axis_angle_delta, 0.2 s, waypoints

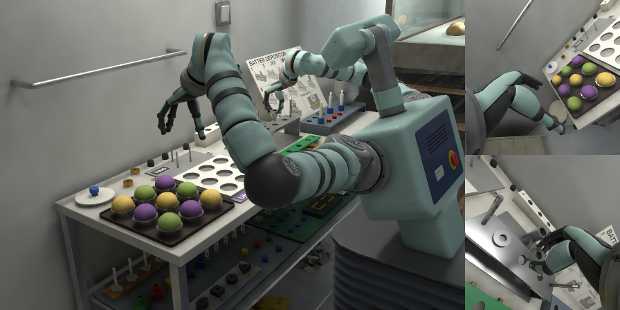R 624 -221 134, 0 -11 -99, 100 1 0, 27, tips 13 20 104, 20 60 105, 5 59 106. L 419 422 272, 0 0 -100, -100 -9 0, 81, tips 13 10 103, 18 -89 104, 3 -90 105. Base. Camera -279 1090 592, 60 -71 -37, -77 -63 -4

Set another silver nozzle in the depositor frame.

right position: 0.0 0.0 -0.8; rotation: 0.74 0.15 -0.65 0.1; gripper: 1.2; thumb: -0.1 1.0 -0.2; index: -0.1 -0.3 0.0; middle: 0.0 -0.7 -0.2
left position: 0.0 0.0 0.0; rotation: -0.42 -0.70 -0.57 0.6
